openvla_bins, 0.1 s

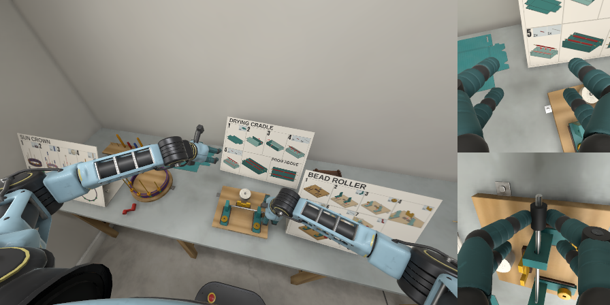R 167 252 701, -4 45 89, -20 87 -45, 11, tips 19 -9 131, 19 18 133, -19 34 131, -19 -34 130. L -82 -4 661, 32 -1 95, 90 33 -30, 69, tips 19 42 131, 19 -42 131, -19 -42 131, -19 42 131. Base. Camera 760, 0 -68 -74

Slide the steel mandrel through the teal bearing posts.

127 127 128 128 128 128 0 128 128 128 128 128 128 128 128 128 128 128 128 128 128 128 128 128 128 156 128 128 128 128 128 128 128 128 128 128 128 128 128 128 128
